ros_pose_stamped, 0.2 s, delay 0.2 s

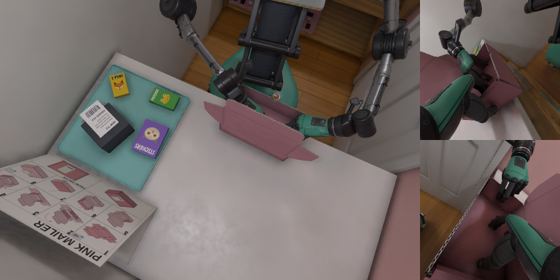R 494 -5 819, 0 -3 -100, 30 95 -2, 81, tips 15 -1 125, 23 95 126, 6 95 125, -10 40 66, -21 39 60. L 516 153 840, 27 -21 -94, 20 97 -16, 14, tips 15 -30 124, 23 -59 123, 5 -59 123, -10 -43 56, -22 -42 51. Base. Camera 852 -42 1696, -27 -8 -96, -27 96 -1
right_pose: {position: {x: 0.4943, y: -0.0053, z: 0.8185}, orientation: {x: 0.154, y: 0.988, z: -0.013, w: 0.004}}
right_gripper: {position: 0.0813}
right_thumb: {thumb_x: 0.0153, thumb_y: -0.0012, thumb_z: 0.1246}
right_index: {index_x: 0.0235, index_y: 0.0947, index_z: 0.1256}
right_middle: {middle_x: 0.0061, middle_y: 0.0954, middle_z: 0.1252}
right_ring: {ring_x: -0.0099, ring_y: 0.0396, ring_z: 0.0657}
right_little: {little_x: -0.0212, little_y: 0.0393, little_z: 0.0600}
left_pose: {position: {x: 0.5159, y: 0.1528, z: 0.8395}, orientation: {x: 0.087, y: 0.981, z: -0.093, w: 0.148}}
left_gripper: {position: 0.0139}
left_thumb: {thumb_x: 0.0145, thumb_y: -0.0300, thumb_z: 0.1237}
left_index: {index_x: 0.0226, index_y: -0.0588, index_z: 0.1232}
left_middle: {middle_x: 0.0055, middle_y: -0.0591, middle_z: 0.1228}
left_ring: {ring_x: -0.0098, ring_y: -0.0428, ring_z: 0.0560}
left_little: {little_x: -0.0221, little_y: -0.0416, little_z: 0.0511}
base: {forward: 0.0000, left: 0.0000, turn_left: 0.000}

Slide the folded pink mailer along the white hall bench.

right_pose: {position: {x: 0.4934, y: -0.0055, z: 0.8124}, orientation: {x: 0.152, y: 0.988, z: -0.023, w: -0.002}}
right_gripper: {position: 0.0855}
right_thumb: {thumb_x: 0.0155, thumb_y: -0.0010, thumb_z: 0.1247}
right_middle: {middle_x: 0.0070, middle_y: 0.1029, middle_z: 0.1261}
right_ring: {ring_x: -0.0100, ring_y: 0.0389, ring_z: 0.0656}
right_little: {little_x: -0.0214, little_y: 0.0390, little_z: 0.0596}
left_pose: {position: {x: 0.5157, y: 0.1497, z: 0.8291}, orientation: {x: 0.109, y: 0.979, z: 0.042, w: 0.165}}
left_gripper: {position: 0.0039}
left_thumb: {thumb_x: 0.0147, thumb_y: -0.0316, thumb_z: 0.1233}
left_index: {index_x: 0.0237, index_y: -0.0655, index_z: 0.1254}
left_middle: {middle_x: 0.0065, middle_y: -0.0633, middle_z: 0.1252}
left_ring: {ring_x: -0.0099, ring_y: -0.0398, ring_z: 0.0660}
left_little: {little_x: -0.0211, little_y: -0.0386, little_z: 0.0591}
